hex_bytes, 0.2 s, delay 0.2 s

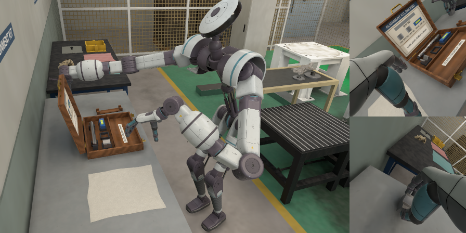R -769 905 1853, 1 100 0, -28 0 96, 44, tips 21 27 153, 29 91 154, 6 91 154. L -132 775 1156, -17 98 1, 98 17 -8, 119, tips 22 14 152, 30 -130 154, 6 -130 154. Base. Camera 950, 2 49 87, 100 -4 0

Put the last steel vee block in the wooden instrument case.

76C6A26E27EB7EF660C13800800800800800800800800800800800800800800800000800800800800800800800800800800800800
